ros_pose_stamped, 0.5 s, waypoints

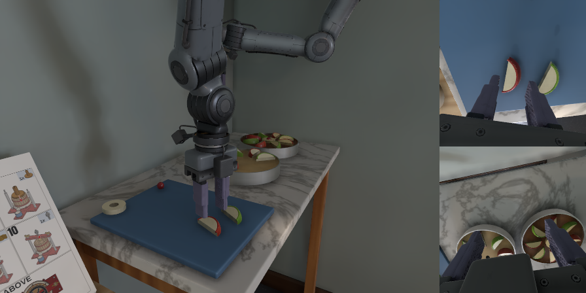R 497 -56 230, 0 0 -100, 0 -100 0, 94. L 211 431 63, 0 0 -100, -34 -94 0, 40. Base. Camera -70 886 351, 48 -83 -29, -87 -50 0
right_pose: {position: {x: 0.4972, y: -0.0564, z: 0.2302}, orientation: {x: 1.000, y: 0.000, z: 0.000, w: 0.000}}
right_gripper: {position: 0.0940}
left_pose: {position: {x: 0.2105, y: 0.4310, z: 0.0634}, orientation: {x: -0.985, y: 0.174, z: -0.001, w: 0.001}}
left_gripper: {position: 0.0403}
base: {forward: 0.0000, left: 0.0000, turn_left: 0.000}

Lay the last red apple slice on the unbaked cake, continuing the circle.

right_pose: {position: {x: 0.4974, y: -0.0564, z: 0.2304}, orientation: {x: 1.000, y: 0.000, z: 0.000, w: 0.000}}
left_pose: {position: {x: 0.2105, y: 0.4301, z: 0.0291}, orientation: {x: -0.984, y: 0.178, z: -0.001, w: 0.001}}
